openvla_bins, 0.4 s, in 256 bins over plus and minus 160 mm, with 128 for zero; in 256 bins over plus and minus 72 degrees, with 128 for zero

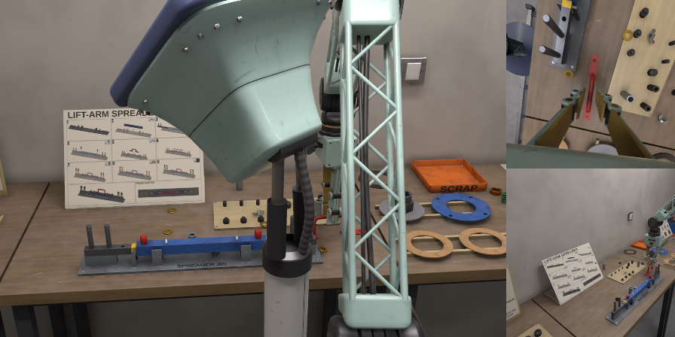R 212 121 1638, 0 91 42, -19 -41 89, 30. Base. Camera 869, 0 -91 -42

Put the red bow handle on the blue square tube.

128 129 128 128 128 128 0 128 128 128
